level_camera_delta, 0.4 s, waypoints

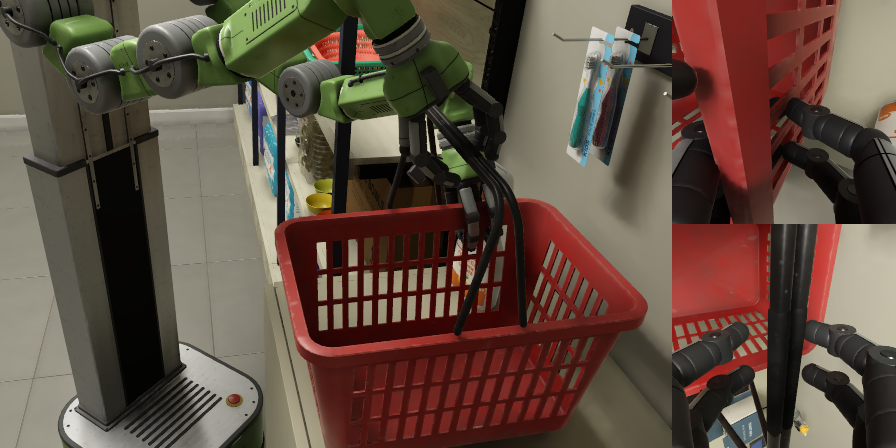R 173 317 696, 57 82 2, 79 -56 24, 37, tips 18 -32 147, 18 21 147, -18 21 146, -18 -32 147. L 251 526 843, 26 84 -47, -13 52 84, 0, tips 18 7 146, 18 -6 146, -18 -7 146, -18 6 145. Camera 1604, 2 52 86, 100 -5 0

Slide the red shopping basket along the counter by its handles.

R500500500500500500493t500499499i500492500m500492500r500500500 L498496500496500502500t500468479i500543461m500545462r500459470
